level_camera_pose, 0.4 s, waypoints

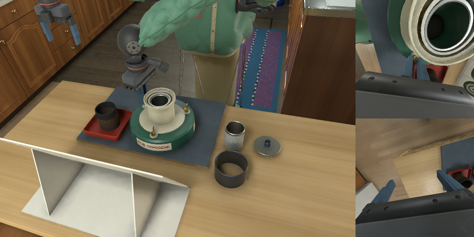R -439 439 916, 0 100 0, 94 0 -34, 110. L -146 563 706, 0 100 0, -47 0 -88, 12. Camera 663, -4 68 73, 100 6 0
R390610479500600500594500466110 L464641427500600500453500412012

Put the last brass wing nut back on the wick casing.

L464644426500600500453500412000
